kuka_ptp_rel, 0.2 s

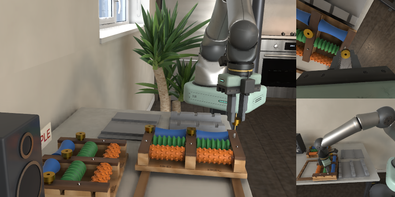R joints -38 45 -8 74 7 62 -31, 567 345 129, 0 1 -100, -87 49 0, 24. Torso joints 477. Base. Camera 1411 676 409, -77 -58 -26, -61 80 2

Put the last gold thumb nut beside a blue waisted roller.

PTP_REL {A1 0.02, A2 0.37, A3 0.06, A4 -0.11, A5 0.01, A6 -0.27, A7 0.02}
GRIP(0.0)
